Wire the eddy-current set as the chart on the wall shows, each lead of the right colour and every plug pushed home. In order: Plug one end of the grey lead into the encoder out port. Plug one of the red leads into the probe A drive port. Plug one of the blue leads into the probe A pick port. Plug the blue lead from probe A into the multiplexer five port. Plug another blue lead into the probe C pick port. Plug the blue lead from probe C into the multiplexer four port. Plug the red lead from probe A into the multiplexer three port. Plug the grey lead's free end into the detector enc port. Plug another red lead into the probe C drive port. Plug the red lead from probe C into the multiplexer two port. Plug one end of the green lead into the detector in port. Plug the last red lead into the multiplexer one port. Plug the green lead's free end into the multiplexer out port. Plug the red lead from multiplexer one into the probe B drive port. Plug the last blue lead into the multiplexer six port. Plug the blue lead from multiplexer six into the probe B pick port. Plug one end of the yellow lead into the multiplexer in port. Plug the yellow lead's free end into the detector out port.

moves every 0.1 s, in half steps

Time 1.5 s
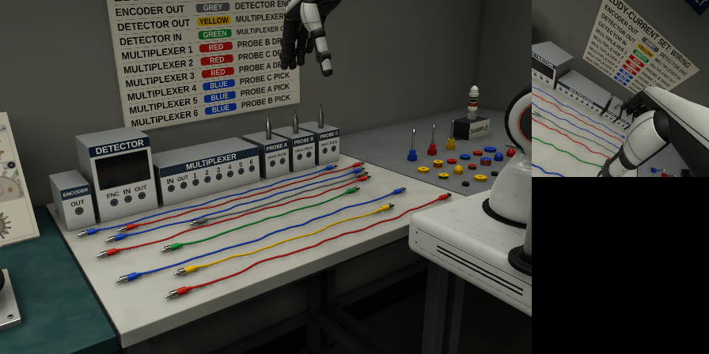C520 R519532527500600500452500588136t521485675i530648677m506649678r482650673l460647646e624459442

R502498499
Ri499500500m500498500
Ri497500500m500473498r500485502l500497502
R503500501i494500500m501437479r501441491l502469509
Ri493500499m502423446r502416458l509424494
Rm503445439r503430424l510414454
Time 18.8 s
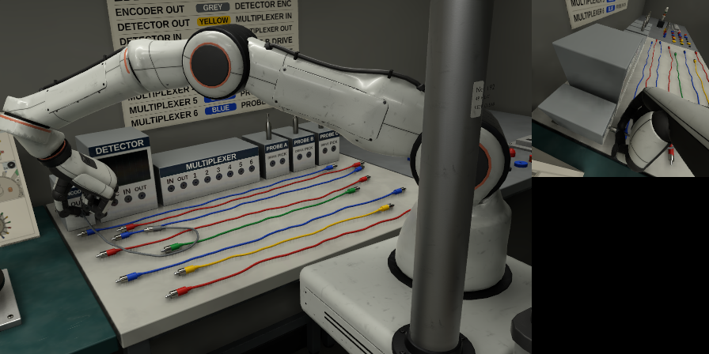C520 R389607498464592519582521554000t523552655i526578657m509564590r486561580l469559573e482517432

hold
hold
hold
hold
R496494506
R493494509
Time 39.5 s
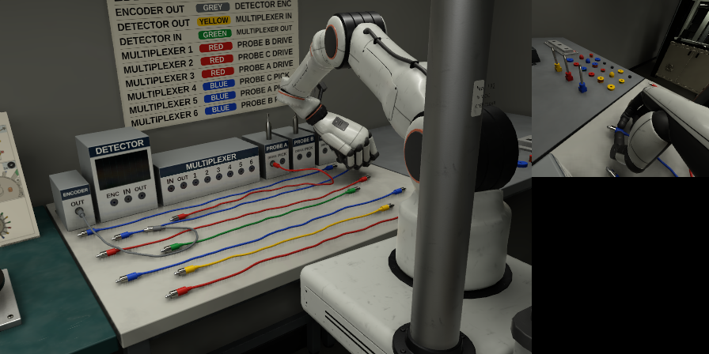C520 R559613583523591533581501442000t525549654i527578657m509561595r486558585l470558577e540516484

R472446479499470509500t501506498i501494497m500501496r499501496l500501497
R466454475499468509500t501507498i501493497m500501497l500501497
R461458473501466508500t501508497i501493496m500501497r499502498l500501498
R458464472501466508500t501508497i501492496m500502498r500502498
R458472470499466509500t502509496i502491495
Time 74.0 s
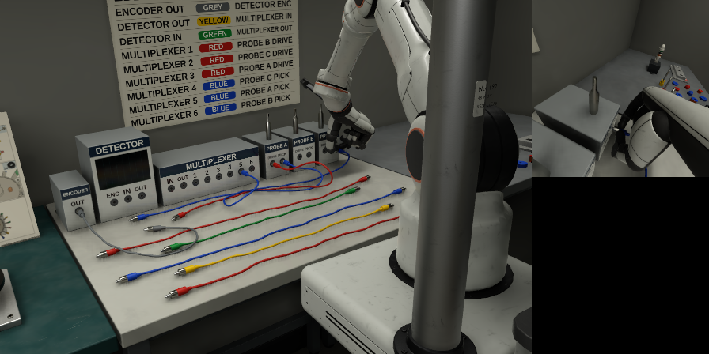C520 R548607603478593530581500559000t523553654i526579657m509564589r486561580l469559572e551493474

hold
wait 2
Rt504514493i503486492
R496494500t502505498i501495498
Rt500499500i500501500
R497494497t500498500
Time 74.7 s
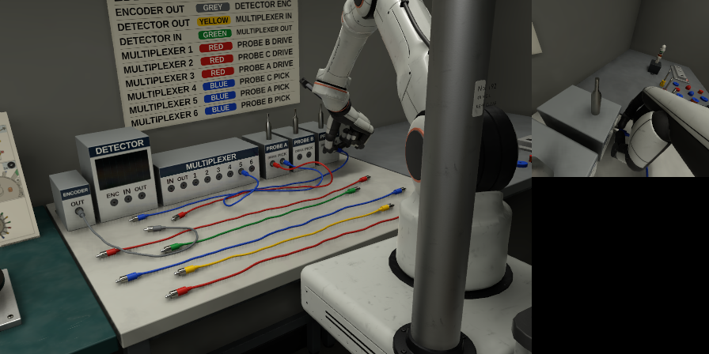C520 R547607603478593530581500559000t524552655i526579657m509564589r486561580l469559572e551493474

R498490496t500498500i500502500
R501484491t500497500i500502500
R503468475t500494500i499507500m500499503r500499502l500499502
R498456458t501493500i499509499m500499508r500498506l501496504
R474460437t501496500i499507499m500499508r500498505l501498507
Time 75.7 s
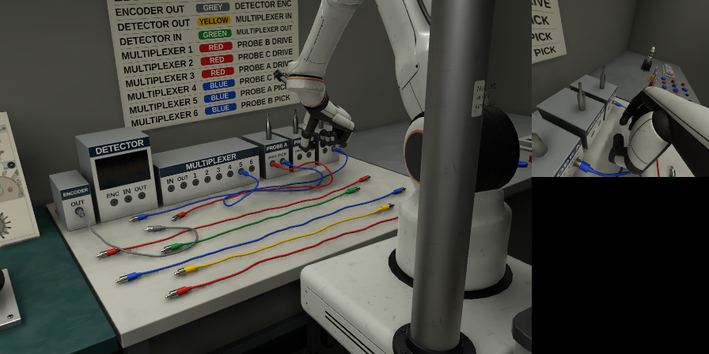C520 R529597578478592532581499558010t524544654i525590657m509561604r486557593l469556581e545477456

R421500428l501500502
R420502431l501500503
R419500434
R418498436498500501500
R415500435
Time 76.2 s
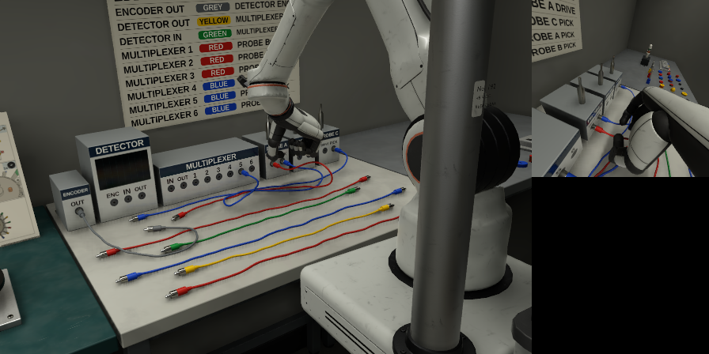C520 R507597560478592533582499557010t524544654i525590657m509561605r486557594l470556584e537474447

R414502438498500501500
R413500440499500503500
R411500441499500503500
R413502445
R411502445498500501500
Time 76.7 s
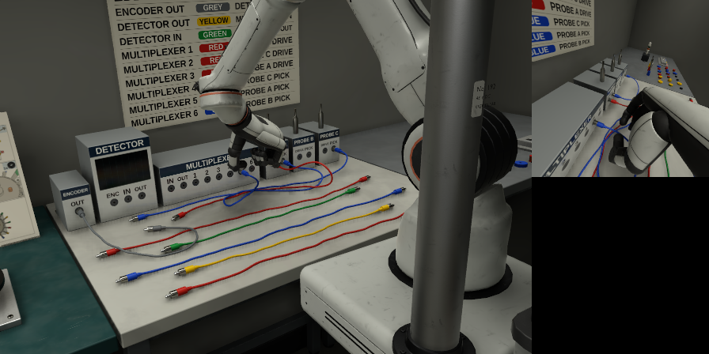C520 R481597542478592533583499556010t524544654i525590657m509561605r486557594l470556584e527474441

R410502448
R410504448499500503500
R409508451499502503500
R408508453
R405512458
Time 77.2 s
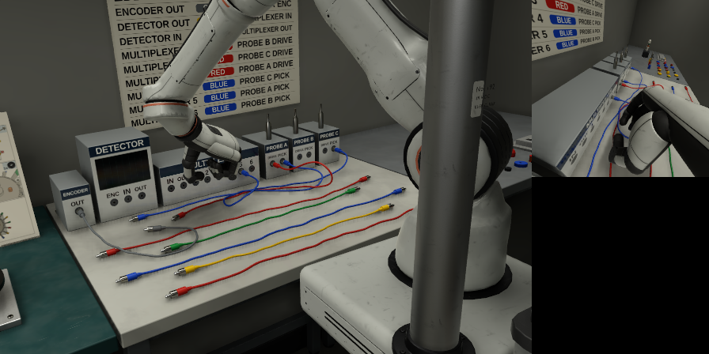C520 R455599528479592534584499555010t524544654i525590657m509561605r486557594l470556584e514480438

R406514460
R407514462501500502500
R405514463
R406516465
R408516466
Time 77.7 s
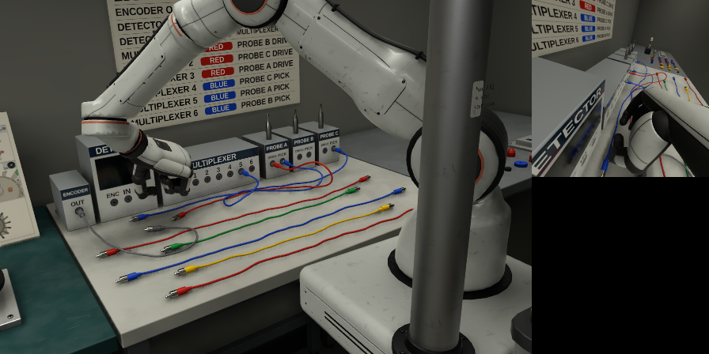C520 R428603518479592534584499554010t524544654i525590657m509561605r486557594l470556584e499493436

R427512474500500504500
R445510481
R470504490
hold
hold
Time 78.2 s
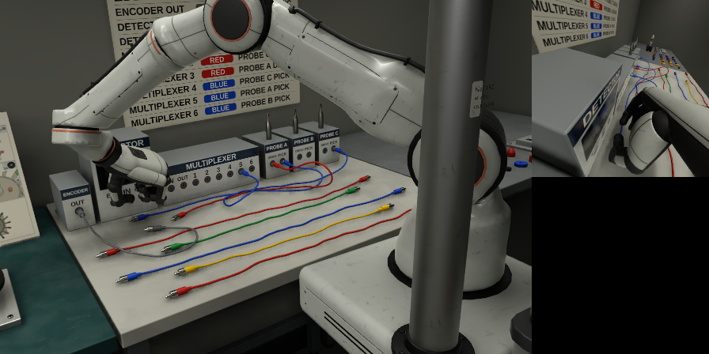C520 R418605514478591534584500554010t524544654i525590657m509561605r486557594l470556584e491501434

hold
R504498498500500500500
hold
R497510508
R488530524
R488544529502500499500
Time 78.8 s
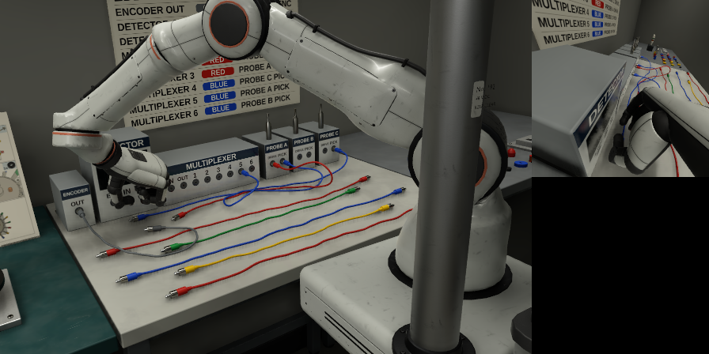C520 R417607516478591534584500554010t524544654i525590657m509561605r486557594l470556584e490505436

R493542516
R500530504
R502516499
R503506497500502500500
R506500493500506500500
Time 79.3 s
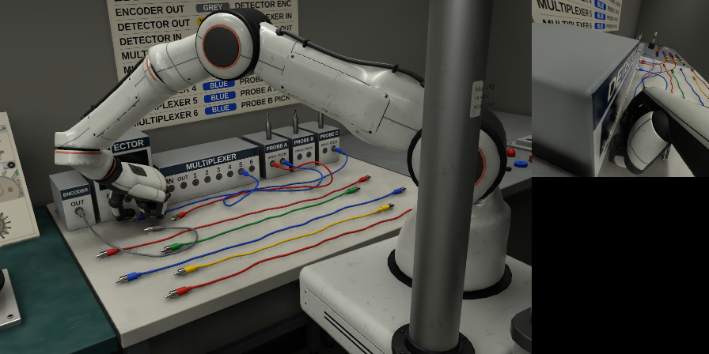C520 R416617519479591535585499553010t525544654i525590657m509561605r486557594l470556584e487512438

R509498490500516500500
R511498485500526500500
R510500481500534500500
R511498480500536500500
R511500480500536500500
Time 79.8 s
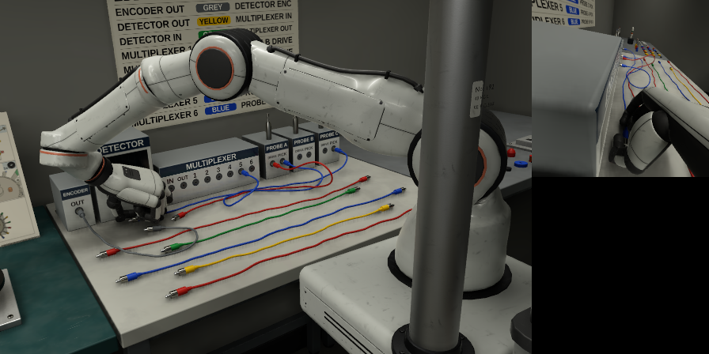C520 R418616516487591539594499534010t525544654i525590657m509561605r486557594l470556584e484520438

R510498481500536500500
R509492485500524500500
R506476493502504499500
R504468500503486497500
R504474500504474494500
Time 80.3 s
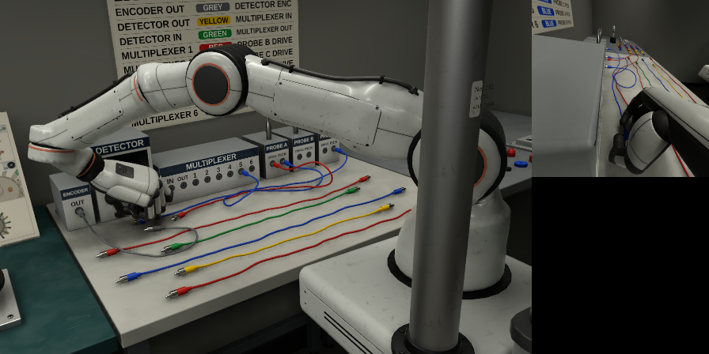C520 R420613512494591541599499516010t525544654i525590657m509561605r486557594l470556584e483523438

R506484500505468491500
R507484497505466491500
R507486495503466492500
R509486494501466493500
R513488495502466495500
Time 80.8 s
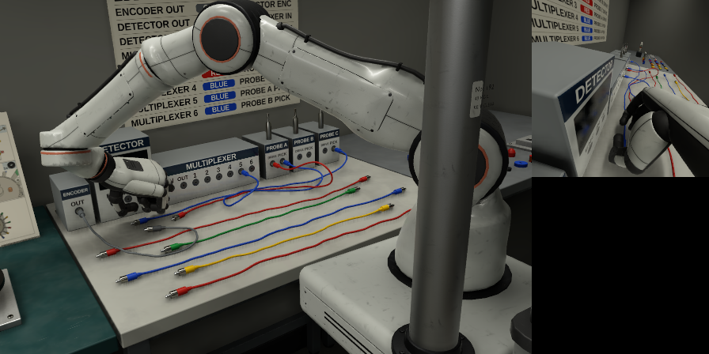C520 R421609512487590541587490549010t525544654i525590657m509561605r486557594l470556584e488507433

R515488494500466496500
R514490492498466496500
R516492491497464499500
R519494492494466500500
R519494492493466503500
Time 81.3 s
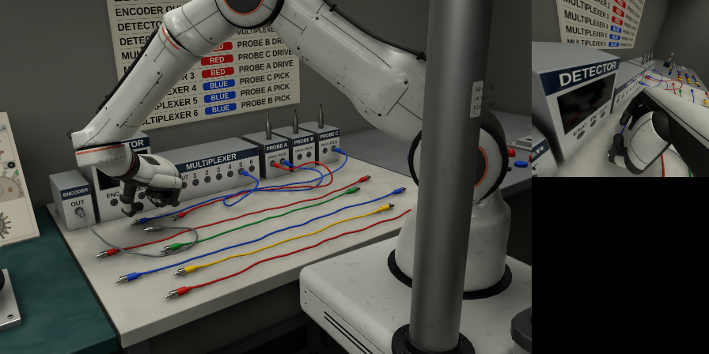C520 R424608510476591533565490575010t525544654i525590657m509561605r486557594l470556584e497491430

R516496491493466505500
R518496491491466506500
R518496491491470506500
R516496491491478506500
R512496493493486505500
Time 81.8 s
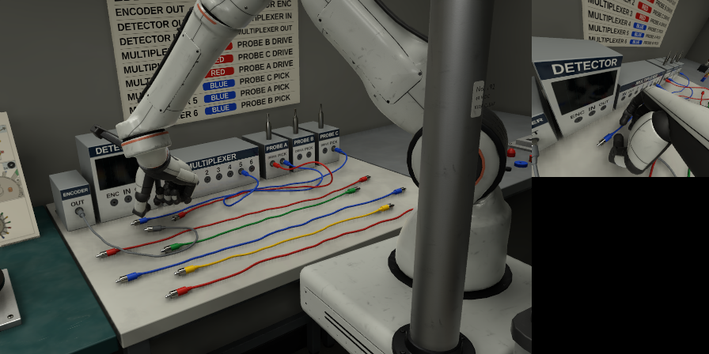C520 R427608507464592518540498592010t525544654i525590657m509561605r486557594l470556584e509481430

hold
hold
R502498499500500500500
hold
R495500504502494499500t500495500i500504500
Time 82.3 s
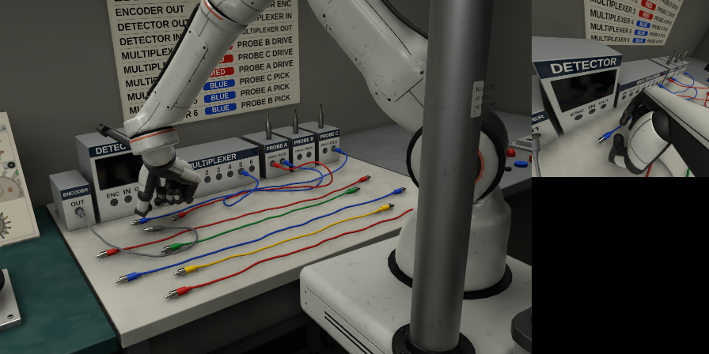C520 R427607506463591516538500593010t525544654i525590657m509561605r486557594l470556584e510480430

R483508507504482498500
R475516508506474500500
R473518509506472500500
R479522506506474500500
R486528503506480500500
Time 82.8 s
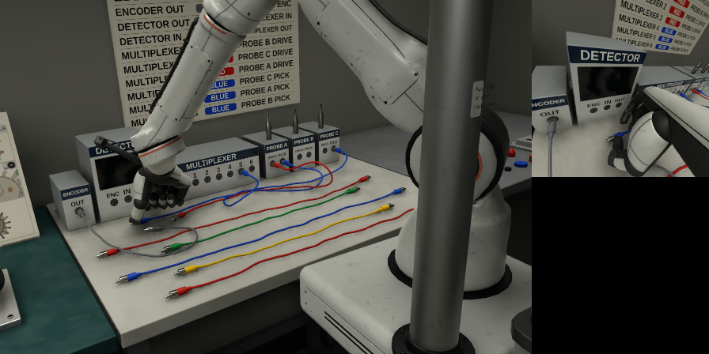C520 R420613509461592511515494599017t524540655i525593657m509562606r486557594l470556584e508483434

R496530500503488501500
R500520500
R502510499501500502500
hold
R502502499i499500500
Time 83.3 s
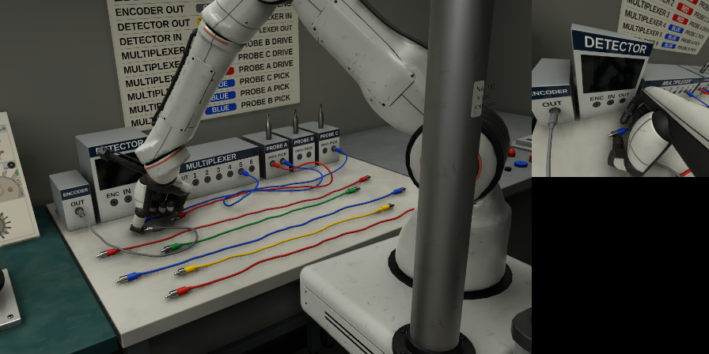C520 R419617509460591511511493599016t525540654i525593657m509562606r486557594l470556584e506485435

hold
Rt499500501
Rt500505501i501495500
hold
Ri501494500
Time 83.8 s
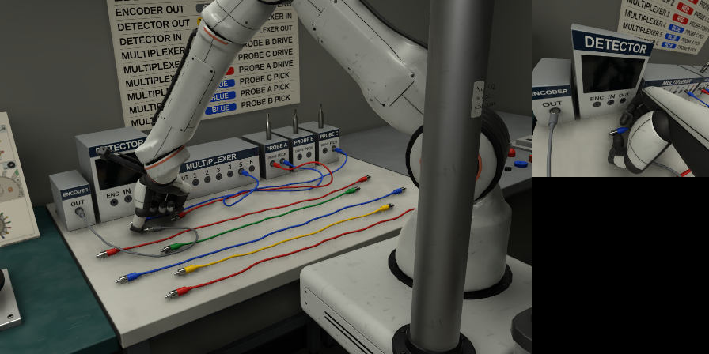C520 R419617509460591510511494599010t525544654i525589657m509562605r486557594l470556584e506485435

Ri500495500
Ri500495500
Rt499502500i500494499
Rt499503500i501494499
Rt499504501i501494500
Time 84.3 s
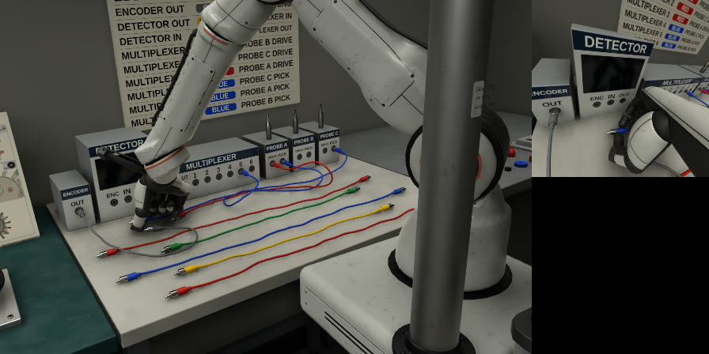C520 R419617509460591511511493599004t525546654i526582657m509561605r486557594l470556584e506485435

Ri501495500
Rt499499500i500500499
Rt499501499i500499498m500500499r500500499l500500499
Rt500503498i500497498m500500495r500500496l500500496
Rt500506498i501494498l501501496
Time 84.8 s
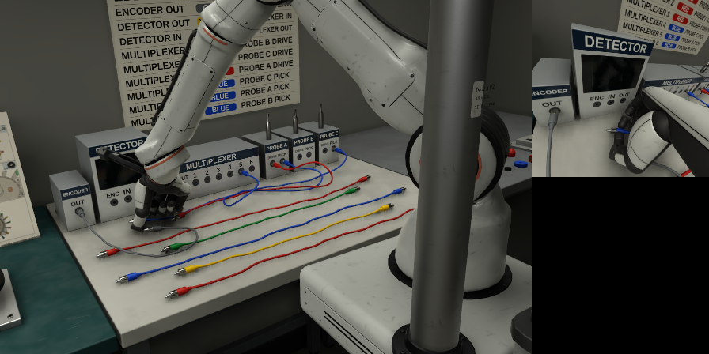C520 R419617509460591511512493599000t525549653i526579655m509562602r486557591l469556582e506485436

Rm500500495r500500496l501501496
Rt500505499m500500495r500500496l501501497
Rt500505499i501496499r500500496l501501497
Rm500500496r500501496l500501497
Ri500495498m500500496r500501496l500501497
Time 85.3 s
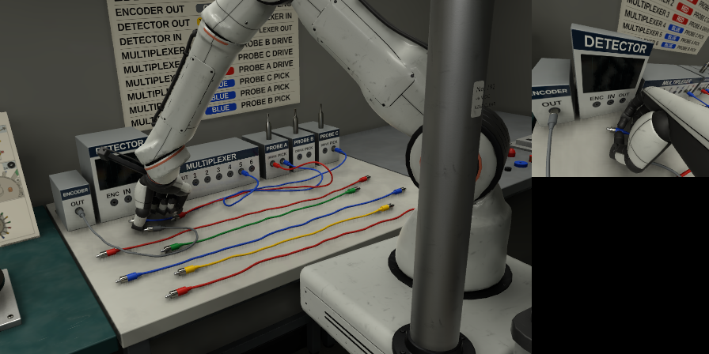C520 R419617509460591511511493599000t525550654i527577656m509562595r486558585l470558576e506485435

hold
R504488498502502499500t500508497i501493497m500500496r499501496l500501497
R509464501502506499500t500509497i501492497m500501497
R524444505504514498500t500508497i501493497m500501497r499501497l500501498
R549436510505524496500t500507497i501494497m500502498r500502498
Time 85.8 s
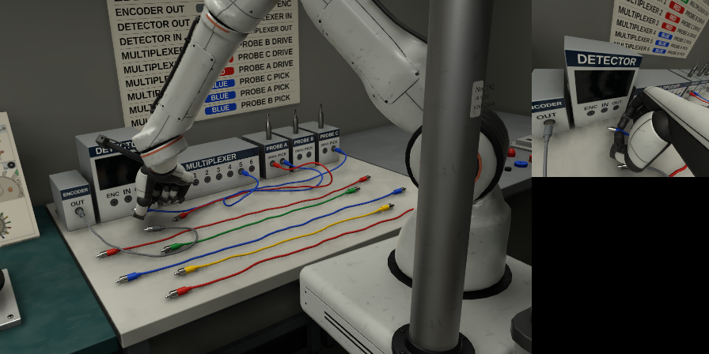C520 R422610510462591515517491598000t525550655i526577656m509563590r486559581l469559573e509482433

R567444516505530496500i501493496
R578450522505532496500t500508496i501492496r500502499
R580462528505532496500
R582472532507534495500
R583482535506534493500
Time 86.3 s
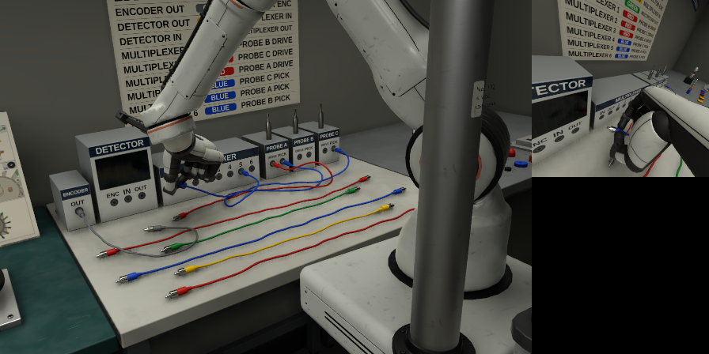C520 R445598518472591531547485587000t525550654i526577656m509564589r486561579l469560572e516475430

R583490540506534493500
R584498542507534495500
R586504541507534495500
R585508539506534493500
R582514538506534493500
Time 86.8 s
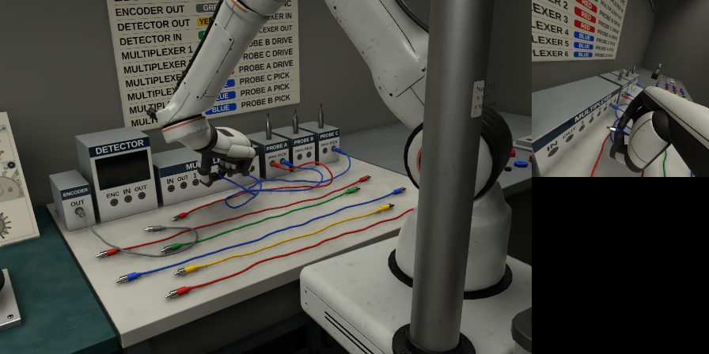C520 R468598529487590541570479568000t525550654i526577656m509564589r486561579l469560572e517477435

R579520541509534494500
R574530545509536494500
R547532548507530495500
R514532544505522496500
R493522531503514497500
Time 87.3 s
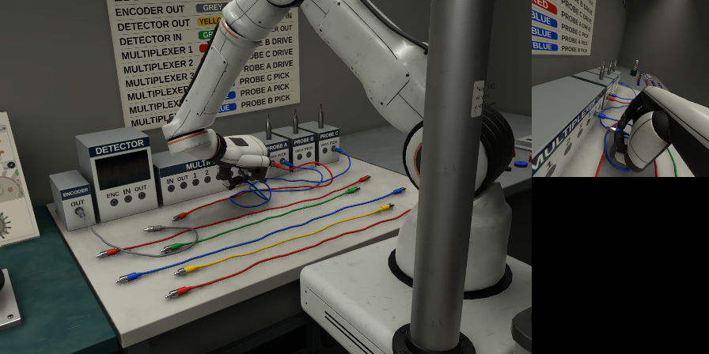C520 R480605541501588547584473548000t525550654i526577656m509564589r486561579l469560572e511487445

R494510513
R502500504502502499500
Rt500507497i501494497
Rt500504498i501496498
R502498499t500503498i501497498
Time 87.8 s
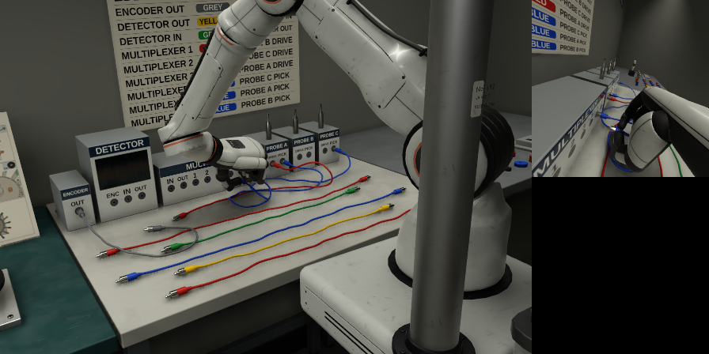C520 R479607543504588548585472545000t525550655i526577656m509564589r486561579l469560572e509490447

hold
R504498498m500500501r500500501
hold
hold
hold
R492496518497500499500
